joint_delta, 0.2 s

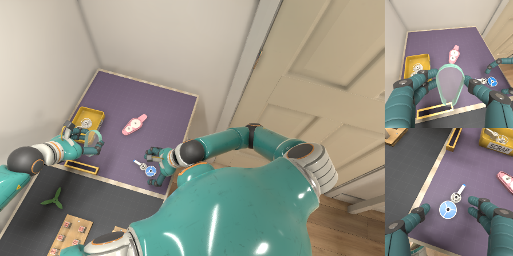R joints 53 21 -59 132 28 -92 109, 304 91 40, 28 49 -82, 94 -32 13, 72, tips 0 -45 145, 12 44 146, -12 44 147. L joints 40 103 -31 132 -80 32 -100, 429 234 159, 42 -54 -73, -79 -61 0, 44, tips 0 34 145, 12 -27 146, -12 -27 146. Torso joints 447. Base. Camera 1 140 917, 40 -26 -88, -42 -91 7

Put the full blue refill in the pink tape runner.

R490504488493484518492478t500512500i500488500m500488500 L500500500500500500500485t500464486i500531488m500532487 B500500500
